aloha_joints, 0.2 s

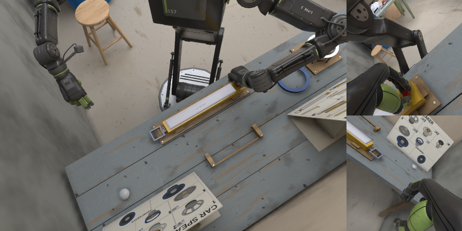R joints 69 77 -73 103 99 -53 -24, 461 -333 156, -1 0 -100, 71 70 0, 42, tips 15 18 124, 23 75 125, 6 75 125, -10 41 66, -21 39 60. L joints 25 75 -50 127 102 -84 -99, 204 264 59, 0 -1 -100, 80 61 0, 7, tips 14 -34 124, 23 -55 125, 6 -58 125, -10 -42 56, -22 -42 51. Torso joints 457. Base. Camera 743 181 951, -34 -17 -93, -25 96 -8
[0.436, 1.310, -0.865, 2.223, 1.777, -1.470, -1.731, 0.07, 0.014, -0.034, 0.124, 0.023, -0.055, 0.125, 0.006, -0.058, 0.125, -0.010, -0.042, 0.056, -0.022, -0.042, 0.051, 1.198, 1.350, -1.277, 1.804, 1.734, -0.920, -0.427, 0.44, 0.015, 0.018, 0.124, 0.023, 0.075, 0.125, 0.006, 0.075, 0.125, -0.010, 0.041, 0.066, -0.021, 0.039, 0.060, 0.457, 0.000, 0.000, 0.000]

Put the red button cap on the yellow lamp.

[0.435, 1.311, -0.865, 2.222, 1.776, -1.470, -1.733, 0.00, 0.014, -0.035, 0.124, 0.023, -0.055, 0.125, 0.006, -0.057, 0.125, -0.011, -0.043, 0.056, -0.021, -0.041, 0.052, 1.198, 1.350, -1.277, 1.804, 1.733, -0.921, -0.426, 0.44, 0.015, 0.018, 0.124, 0.023, 0.075, 0.125, 0.006, 0.075, 0.125, -0.010, 0.041, 0.066, -0.021, 0.039, 0.060, 0.457, 0.000, 0.000, 0.000]
